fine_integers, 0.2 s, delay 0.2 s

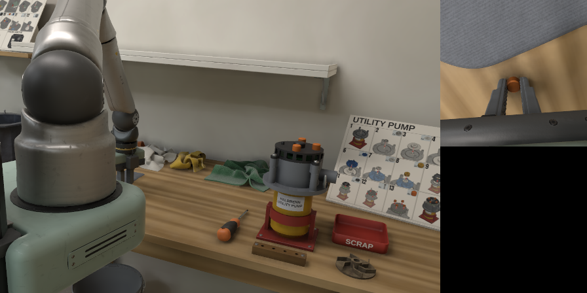R 467 296 15, 0 0 -100, 98 -17 0, 18. Base. Camera -325 -480 448, 84 48 -25, 51 -86 7
46656,29616,1501,24071,20187,91,1788,0,0,0

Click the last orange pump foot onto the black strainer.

46967,26467,7961,24751,19230,40,0,0,5,0
